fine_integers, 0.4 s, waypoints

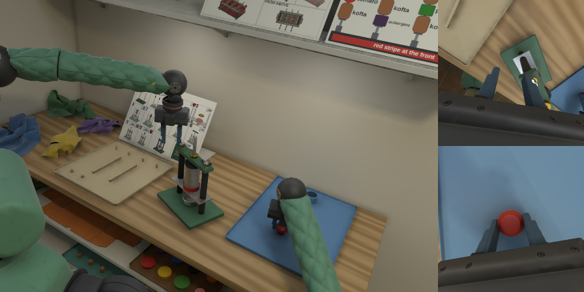R 576 -627 32, 34 -5 -94, -14 -99 0, 43. L 691 -201 231, 0 -1 -100, 8 -100 0, 41. Base. Camera -399 -463 843, 87 7 -48, 14 -98 11
57648,-62707,3163,30601,-2070,5427,4250,69139,-20097,23106,31339,1289,-80,4086,0,0,0

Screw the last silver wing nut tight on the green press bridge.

57684,-62711,3117,30594,-2066,5426,3294,70505,-22789,23104,31359,1342,-10,4088,7,9,2
